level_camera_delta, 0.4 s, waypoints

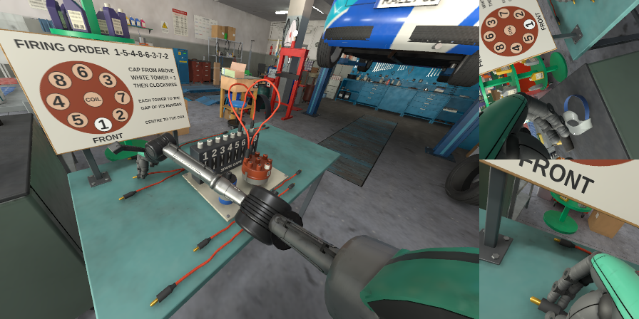R -317 407 479, -28 96 -3, -52 -12 84, 8, tips 15 34 124, 23 57 125, 5 58 126, -10 41 59, -21 40 53. L -505 92 53, -77 64 -3, -17 -25 -95, 24, tips 15 -27 124, 24 -66 125, 7 -66 125, -10 -40 66, -21 -39 60. Base. Head -30 22. Camera 1237, 6 54 84, 99 -11 0

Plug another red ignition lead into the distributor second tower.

R455449418517485518492t501519493i499491496m500490495r499501498l500502498 L501499499500500500499t500500500r500500500l500500500 B500500500 E501500
